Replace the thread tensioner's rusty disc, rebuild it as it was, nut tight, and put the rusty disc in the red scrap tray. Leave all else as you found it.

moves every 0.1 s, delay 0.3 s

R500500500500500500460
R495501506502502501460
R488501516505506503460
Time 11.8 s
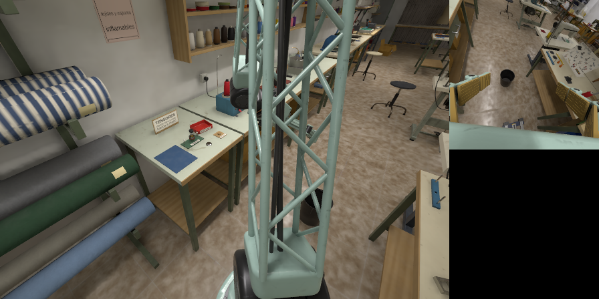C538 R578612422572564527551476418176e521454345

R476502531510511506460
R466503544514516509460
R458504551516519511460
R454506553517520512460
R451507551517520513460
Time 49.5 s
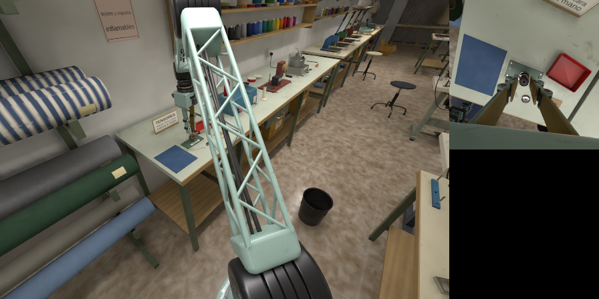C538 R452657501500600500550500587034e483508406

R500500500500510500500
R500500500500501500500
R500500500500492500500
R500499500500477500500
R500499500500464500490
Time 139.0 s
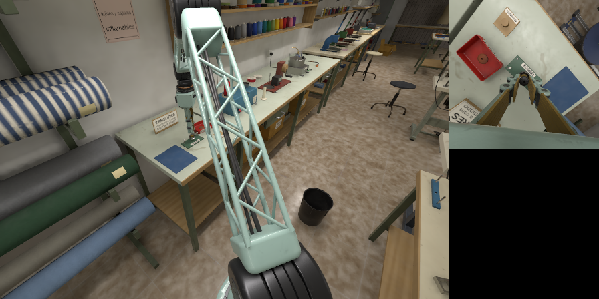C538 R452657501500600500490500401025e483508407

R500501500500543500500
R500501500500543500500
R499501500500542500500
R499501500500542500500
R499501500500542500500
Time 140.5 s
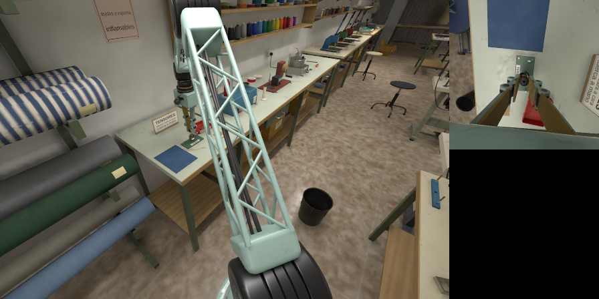C538 R452657501500600500431500572025e483508407

R500501500500542500500
R500501500500543501500
R500501500500543501500
R500501500500542500500
R500501500500542500500
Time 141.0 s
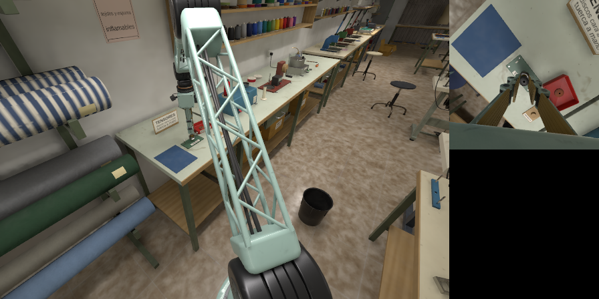C538 R452657501500600500498500600025e483508407

R500501500500542500500
R500501500500542500500
R500501500500535500510
R500501500500519500509
hold
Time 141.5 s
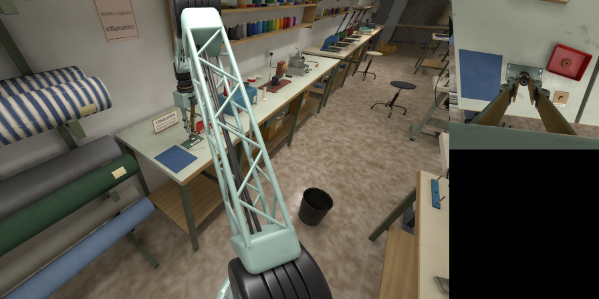C538 R452657501500600500568500574025e483508407

hold
hold
hold
hold
hold
hold
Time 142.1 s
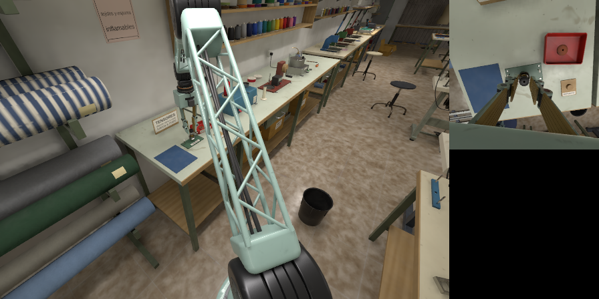C538 R452657501500600500583500555034e483508407

R500500500500484500500
R500500500500467500500
R500500500500458500500
R500500500500457500500
R500500500500457500500
R500500500500458500500
R500500500500458500500
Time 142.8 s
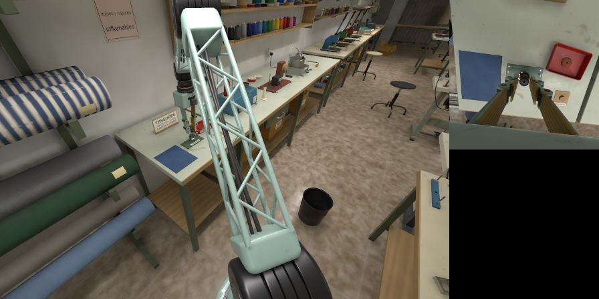C538 R452657501500600500558500582034e483508407

R500500500500458500500
R500500500500458500500
R500500500500458500500
R500500500500458500500
R500500500500458500500
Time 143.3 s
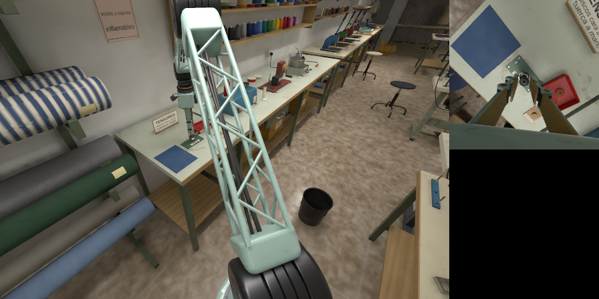C538 R452657501500600500485500599034e483508407

R500500500500458500500
R500500500500457500500
R500500500500457500500
R500500500500458500500
R500500500500458500500
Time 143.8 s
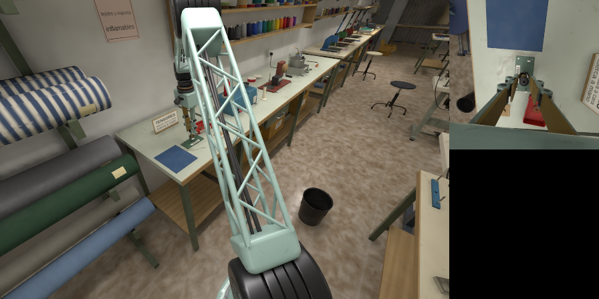C538 R452657501500600500422500562034e483508407

R500500501500458500500
R500500500500458500500
R500500500500458500500
R500500500500458500500
R500500500500458500500
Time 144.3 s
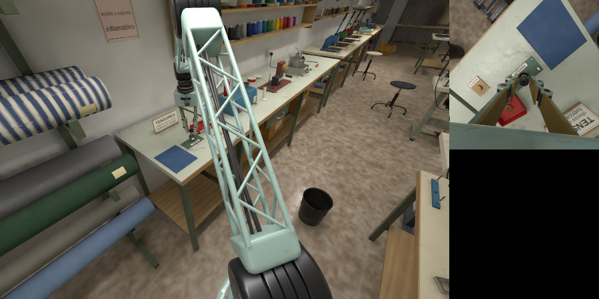C538 R452657501500600500400500491034e483508407

R500500500500458500500
R500500500501458500500
R500500500501458500500
R500500500500458500500
R500500500500457500500
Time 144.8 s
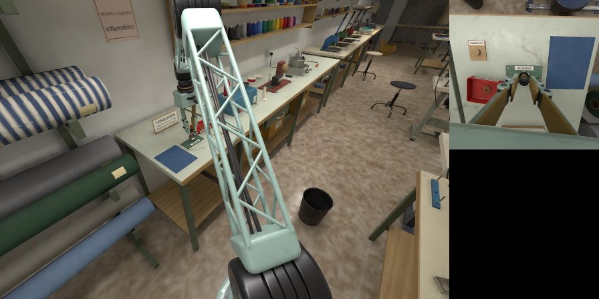C538 R452657501500600500434500425034e483508407

R500500500500457500500
R500500500500458500500
R500500500500458500500
R500501500500458500500
R500500500501458500500
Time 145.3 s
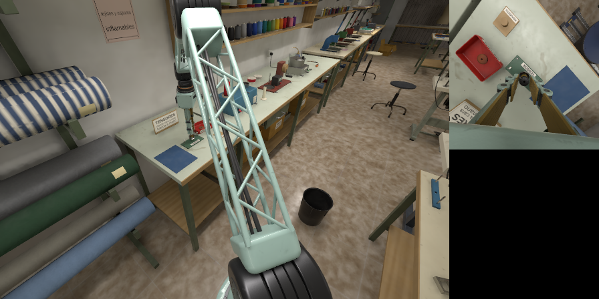C538 R452657501500600500504500400034e483508407

R500499500501458500500
R500500500500458500500
R500500500500458499500
R500501500500458499500
R500499500500458500500
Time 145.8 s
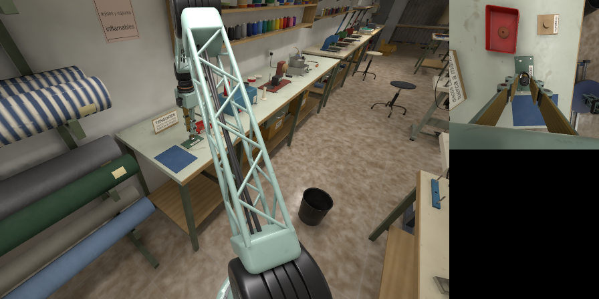C538 R452657501500600500571500430034e483508407

R500499500500462500484
R500500500500476500500
R500500500500490500500
R500500500500499500500
R500500500500508500500
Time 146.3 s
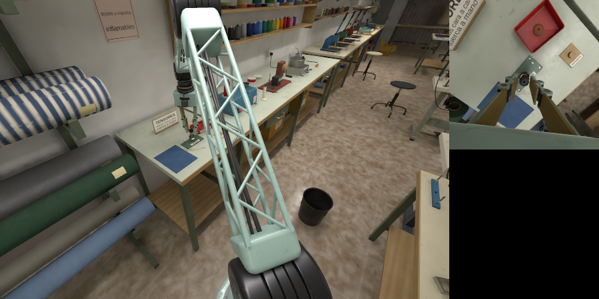C538 R452657501500600500600500496033e483508407

R500500500500523500500
R500500500500536500490
R500500500500542501500
R500500500500542501500
R500500500500542500500
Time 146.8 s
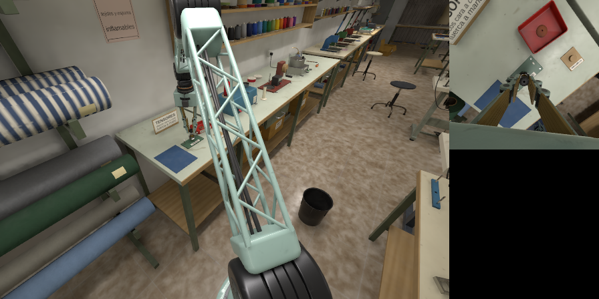C538 R452657501500600500600500491025e483508407

R499500500500542500500
R499500500500542500500
R500500500500542500500
R500500500500543500500
R500500500500543500500
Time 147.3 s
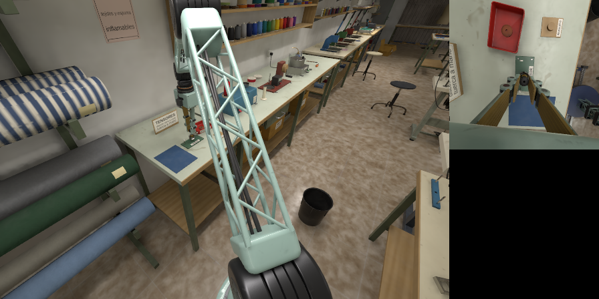C538 R452657501500600500567500426025e483508407

R499500500500542500500
R499500500500542500500
R500500500500542500500
R500500500500542500500
R500500500501542500500
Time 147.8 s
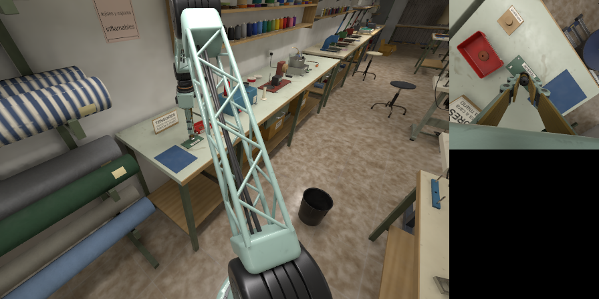C538 R452657501500600500497500400025e483508407

R499500500501542500500
R499500500500542500500
R499500500500542500500
R500500500500542500500
R500500500500542500500
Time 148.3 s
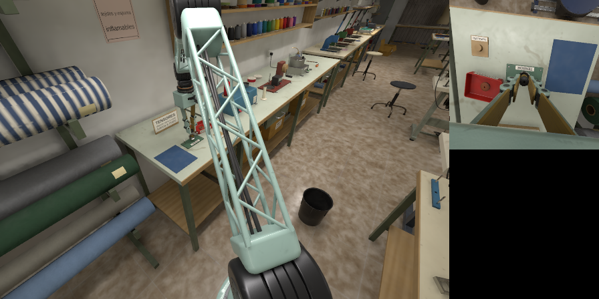C538 R452657501500600500429500429025e483508407

R500500500500542500500
R499500500500543500500
R499500500500543500500
R500500500500542500500
R500500500500542500500
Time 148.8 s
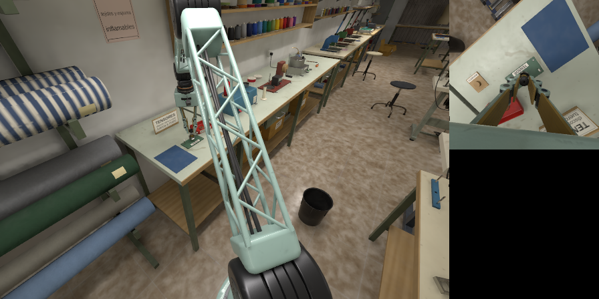C538 R452657501500600500400500496025e483508407

R500500500500542500500
R500500500500542500500
R500500500500542500500
R500500500500543500500
R500500500500542500500
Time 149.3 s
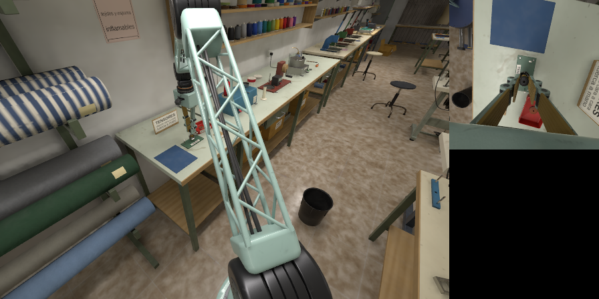C538 R452657501500600500425500566025e483508407

R500500500500542500500
R500500500500542500500
R500500500500542500500
R500500500500542500500
R500500500500543500500
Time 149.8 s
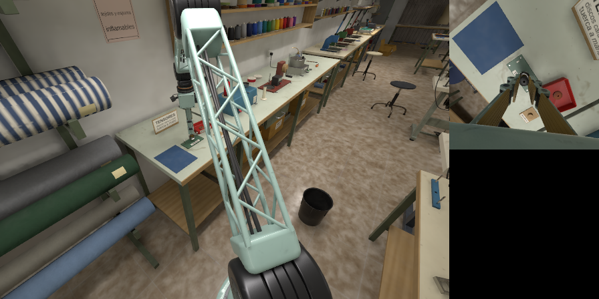C538 R452657501500600500491500600025e483509407

R500500500500543500500
R500500500500542500500
R500500500500534500510
R500500500501519500509
hold
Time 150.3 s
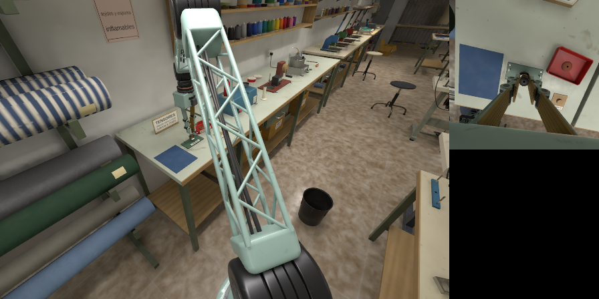C538 R452657501500600500562500578025e483509407

hold
hold
hold
hold
hold
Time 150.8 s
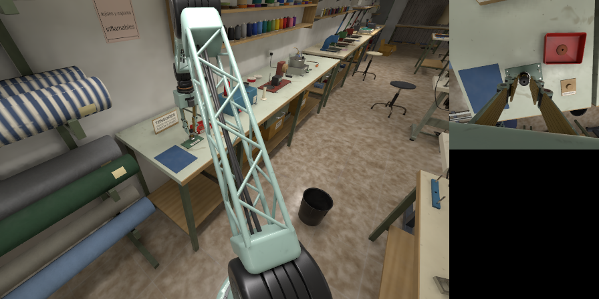C538 R452657501500600500584500555035e483508407

hold
R500500500500483500500
R500500500500466500500
R500500500500457500500
R500500500500457500500
R500500500500457500500
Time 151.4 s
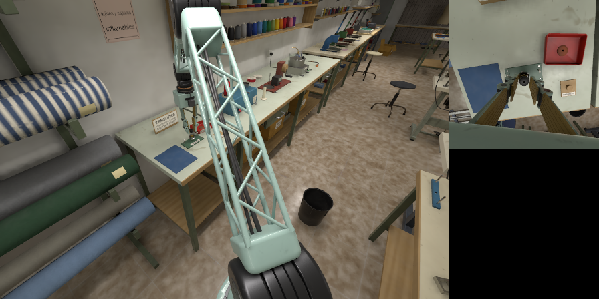C538 R452657501500600500579500561034e483508407

R500500500500457500500
R500500500500457500500
R500500500500458500500
R500500500500458500500
R500500500500458500500
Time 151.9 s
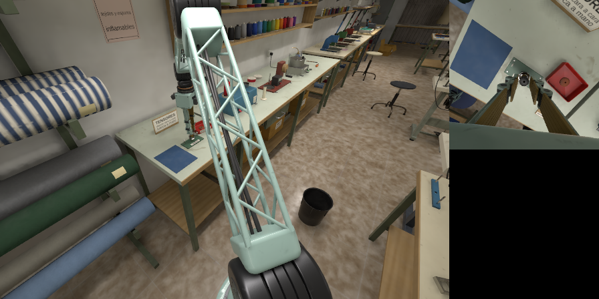C538 R452657501500600500514500599034e483508407

R500500501500457499500
R500500501500457499500
R499500500500457500500
R500500499500457500500
R500500500500458500500
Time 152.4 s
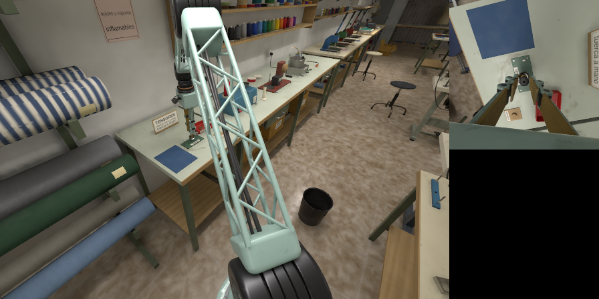C538 R452657501500600500442500581034e483508407

R500500500500458500500
R500500500500457500500
R500500500500457500500
R500500500500457500500
R500500500500458500500
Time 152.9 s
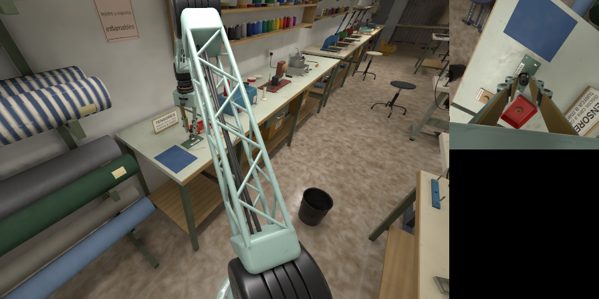C538 R452657501500600500402500519034e483508407

R500500500500458500500
R500500500500464500479
R500500500500478500500
hold
R500500500500501500500
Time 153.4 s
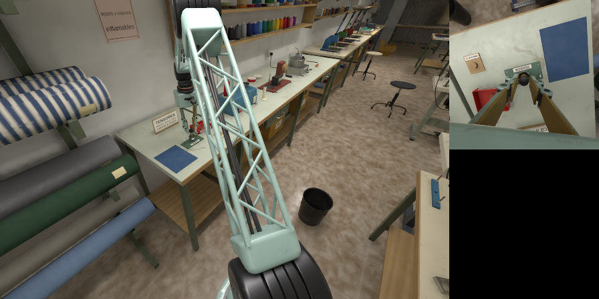C538 R451657501500600500416500445034e483508407

R500501500500510500500
R500501500500525499500
R500501500500538499500
R500501500500543500500
R500501499501542500500
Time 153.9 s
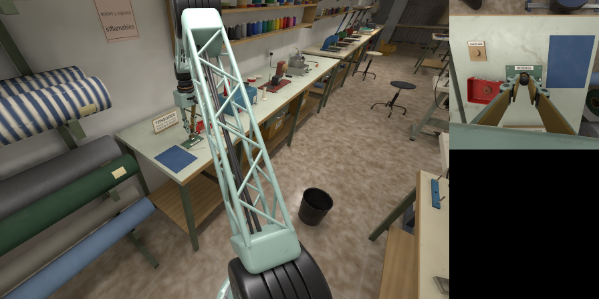C538 R452657501499600500425499434025e483508407

R500501499500542500500
R500501499500542500500
R500501500499542500500
R499501500500542500500
R499501500500542500500
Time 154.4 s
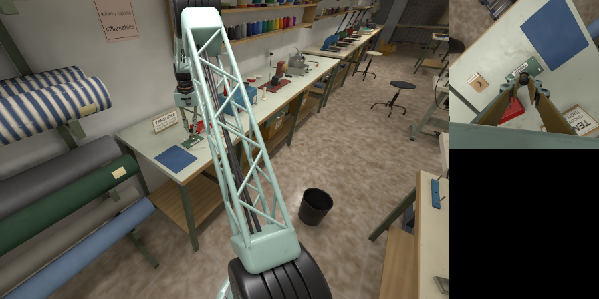C538 R452657501500600501400500499025e483508407

R499501500500542500500
R499501500500542501500
R499501500500542501500
R499501500500542501500
R499500500500542501500
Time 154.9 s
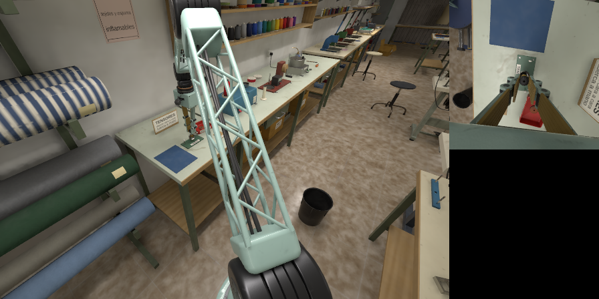C538 R452657501500600500426500568025e483508407

R499500500500541501500
R499500500500539501500
R499500500500538500500
R499500500500538500500
R499500500500538500500
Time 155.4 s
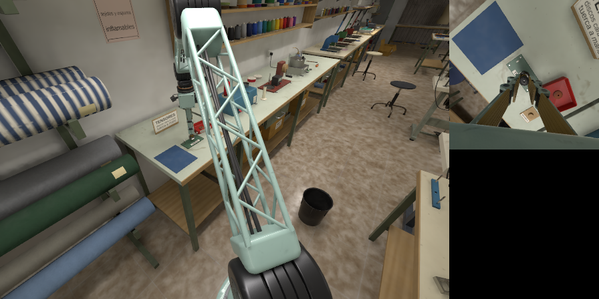C538 R452657501500600500492500600025e483508407

R499500500500538501500
R499500500500538501500
R500500500500538501500
R500500500500531500513
R500500500500517500500
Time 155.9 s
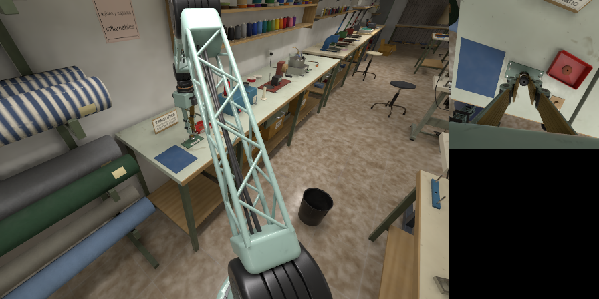C538 R452657501500600500554500584026e483508407

R500499500500506500500
hold
R500500500
hold
hold
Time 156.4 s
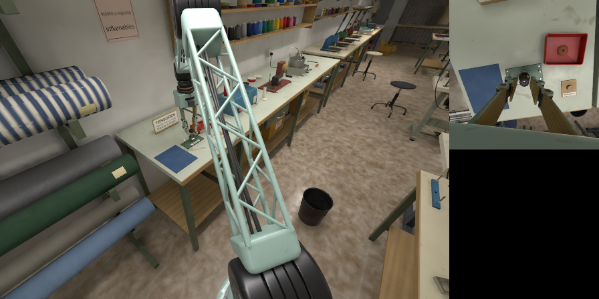C538 R452657501500600500584500555040e483508407

hold
R500489500
R500478499501500500521
R502466496506500502500
R503464491512500504500
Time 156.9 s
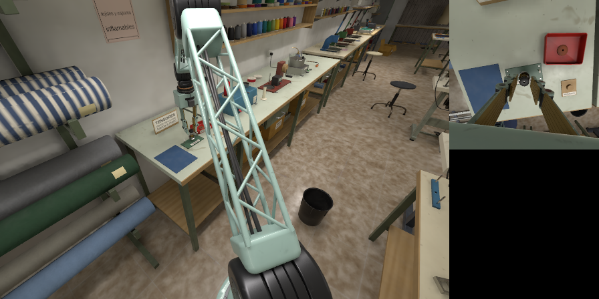C538 R452657501500600500584500555040e483508407

R507464482516500506500
R508468475516500506500
R509476476513500505500
R507482481510500503500
R504491490
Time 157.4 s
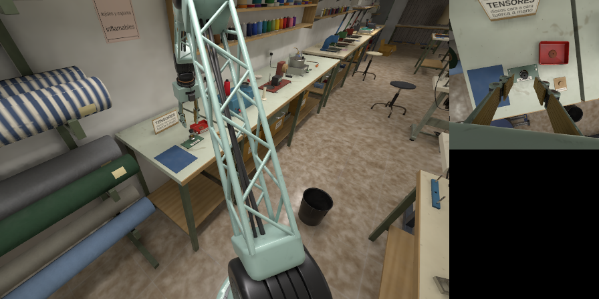C538 R453641496494598517584496554061e488491393

R501497496501500500500
R500501500
hold
hold
hold
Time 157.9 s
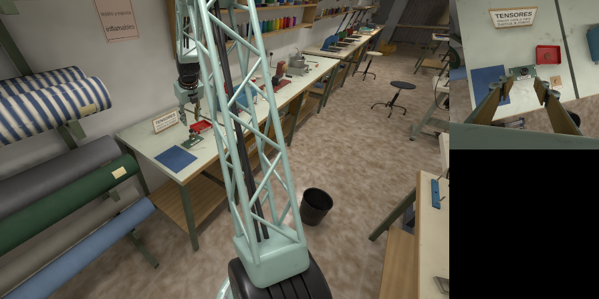C538 R456635489490595530584492554061e493477379

hold
hold
hold
hold
hold
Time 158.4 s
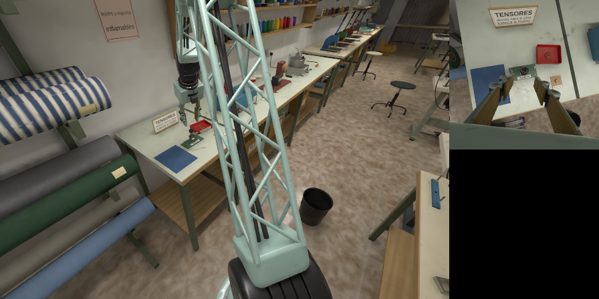C538 R456635489490595529584492554061e493478379

hold
hold
hold
hold
hold
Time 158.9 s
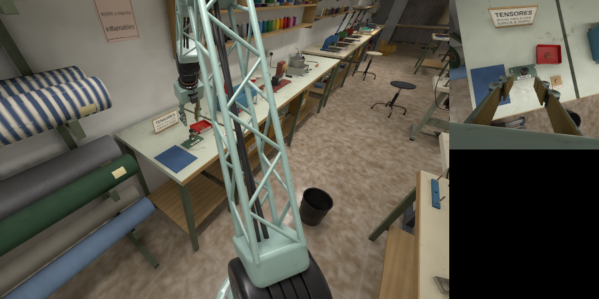C538 R456635489490595529584492554061e493478379

done
